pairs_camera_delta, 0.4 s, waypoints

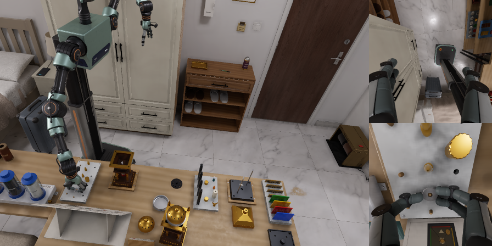R -648 403 1484, -10 74 67, 99 11 2, 21, tips 0 -22 130, 12 17 130, -12 17 131. L -279 -613 1816, -9 73 67, -24 64 -73, 126, tips 0 75 145, 12 -74 147, -12 -74 147. Base. Camera 1377, 9 -73 -67

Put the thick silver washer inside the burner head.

R: position x=+3 y=-11 z=-9 grip=-15 thumb thumb_x=+0 thumb_y=+8 thumb_z=-3 index index_x=+0 index_y=-5 index_z=-2 middle middle_x=+0 middle_y=-5 middle_z=-2 | L: position x=+1 y=+0 z=+0 | base forward=+0 left=+0 turn_left=+0.0
